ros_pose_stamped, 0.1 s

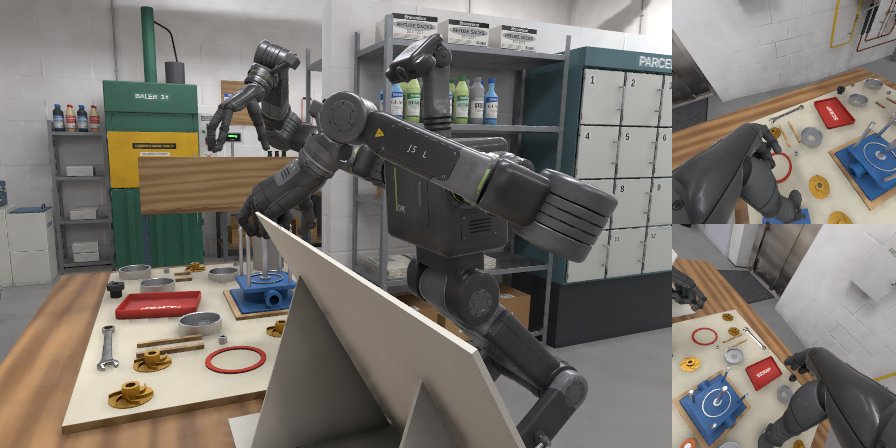R 467 -74 344, -4 7 -100, 94 34 -1, 96, tips 15 -12 123, 21 106 124, 4 106 125, -13 107 122, -28 104 102. L 467 242 203, -13 -44 -89, -99 6 11, 37, tips 16 -9 118, 16 -76 109, 6 -44 74, -10 -40 66, -21 -39 60. Base. Camera 647 971 343, -35 -92 -16, -93 36 1
right_pose: {position: {x: 0.4665, y: -0.0741, z: 0.3443}, orientation: {x: -0.575, y: -0.817, z: -0.017, w: 0.036}}
right_gripper: {position: 0.0960}
right_thumb: {thumb_x: 0.0150, thumb_y: -0.0121, thumb_z: 0.1230}
right_index: {index_x: 0.0211, index_y: 0.1057, index_z: 0.1242}
right_middle: {middle_x: 0.0040, middle_y: 0.1064, middle_z: 0.1253}
right_ring: {ring_x: -0.0125, ring_y: 0.1068, ring_z: 0.1216}
right_little: {little_x: -0.0282, little_y: 0.1044, little_z: 0.1022}
left_pose: {position: {x: 0.4673, y: 0.2420, z: 0.2032}, orientation: {x: 0.673, y: -0.700, z: 0.119, w: 0.205}}
left_gripper: {position: 0.0366}
left_thumb: {thumb_x: 0.0157, thumb_y: -0.0086, thumb_z: 0.1184}
left_index: {index_x: 0.0161, index_y: -0.0764, index_z: 0.1086}
left_middle: {middle_x: 0.0063, middle_y: -0.0439, middle_z: 0.0744}
left_ring: {ring_x: -0.0100, ring_y: -0.0400, ring_z: 0.0661}
left_little: {little_x: -0.0210, little_y: -0.0393, little_z: 0.0601}
base: {forward: 0.0000, left: 0.0000, turn_left: 0.000}

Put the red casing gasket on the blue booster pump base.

right_pose: {position: {x: 0.4665, y: -0.0741, z: 0.3443}, orientation: {x: -0.575, y: -0.817, z: -0.017, w: 0.035}}
right_thumb: {thumb_x: 0.0149, thumb_y: -0.0120, thumb_z: 0.1231}
right_index: {index_x: 0.0211, index_y: 0.1056, index_z: 0.1243}
right_middle: {middle_x: 0.0039, middle_y: 0.1063, middle_z: 0.1253}
right_ring: {ring_x: -0.0126, ring_y: 0.1067, ring_z: 0.1216}
right_little: {little_x: -0.0282, little_y: 0.1043, little_z: 0.1022}
left_pose: {position: {x: 0.4795, y: 0.2468, z: 0.1458}, orientation: {x: 0.702, y: -0.674, z: 0.151, w: 0.175}}
left_gripper: {position: 0.0234}
left_thumb: {thumb_x: 0.0157, thumb_y: -0.0196, thumb_z: 0.1064}
left_index: {index_x: 0.0171, index_y: -0.0674, index_z: 0.1076}
left_middle: {middle_x: 0.0063, middle_y: -0.0439, middle_z: 0.0743}
left_ring: {ring_x: -0.0100, ring_y: -0.0400, ring_z: 0.0664}
left_little: {little_x: -0.0207, little_y: -0.0394, little_z: 0.0600}
base: {forward: 0.0001, left: 0.0002, turn_left: 0.000}
